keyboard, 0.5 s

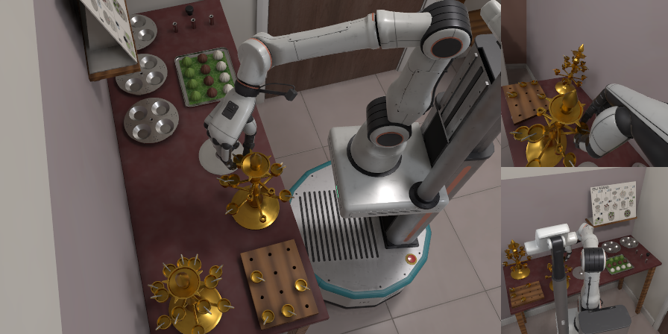R -31 1123 629, 10 98 -15, -69 -3 -72, 14, tips 22 42 176, 21 92 178, 9 62 94, -14 59 84, -30 58 76. Base. Camera 1358, 0 88 47, 100 0 0

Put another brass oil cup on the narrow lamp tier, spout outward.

> f4 w1 x14 thumb -1 -1 0 index 0 2 1
